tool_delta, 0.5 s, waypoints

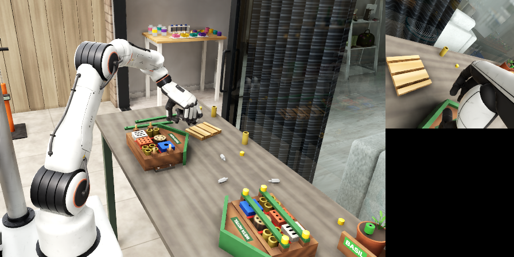R -14 627 1309, -1 100 -2, 97 1 -22, 20, tips 24 38 155, 24 95 157, 9 62 105, -14 57 94, -30 55 84. Base. Camera 720, 2 44 90, 100 -4 0

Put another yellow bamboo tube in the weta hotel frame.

R556674504499502431499t500500500i500500500m500500500r500500500l501500500 B500500500
